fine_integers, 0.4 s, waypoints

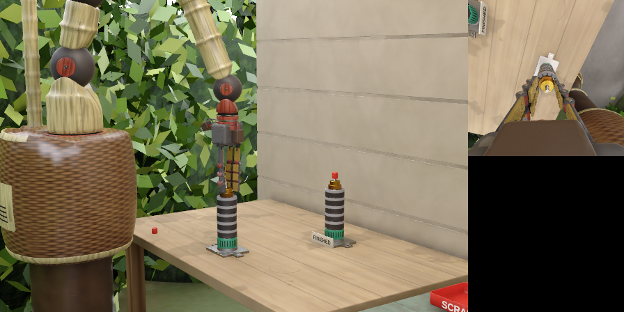R 383 -274 198, -1 1 -100, -94 -34 1, 35. Base. Camera -653 -1913 581, 54 83 -15, 84 -54 -1
38269,-27389,19798,25737,-17980,-197,3542,0,0,0

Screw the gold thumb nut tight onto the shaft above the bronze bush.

38239,-27465,19806,26128,-17408,-226,2246,4,2,-1
